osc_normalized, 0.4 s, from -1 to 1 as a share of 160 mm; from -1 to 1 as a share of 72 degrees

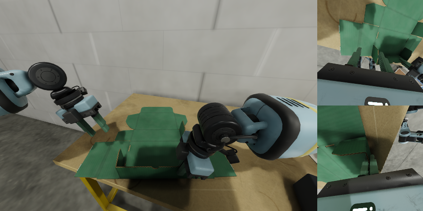R 435 -70 841, 5 26 -96, -100 0 -5, 2. L 534 216 917, 1 -35 -94, 0 -94 35, 50. Base. Camera 244 0 1196, 86 0 -52, 0 -100 0

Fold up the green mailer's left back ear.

[-0.030, -0.003, 0.164, 0.001, -0.237, 0.001, 1.00, 0.443, 0.011, -0.149, -0.137, 0.002, -0.001, 0.09, 0.000, 0.000, 0.000]
